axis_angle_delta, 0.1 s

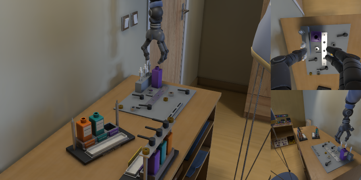R 508 -654 205, 0 1 -100, -81 58 0, 64, tips 0 -44 176, 15 42 178, -15 42 178. Base. Camera 705 1090 841, -5 -90 -43, -100 5 1

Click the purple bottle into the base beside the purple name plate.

position: -2.1 -3.3 -2.1; rotation: -0.69 0.05 0.72 0.8; gripper: 6.4; thumb: 0.0 0.0 0.0; index: 0.0 0.0 0.0; middle: 0.0 0.0 0.0
base: 0.0 0.0 0.0
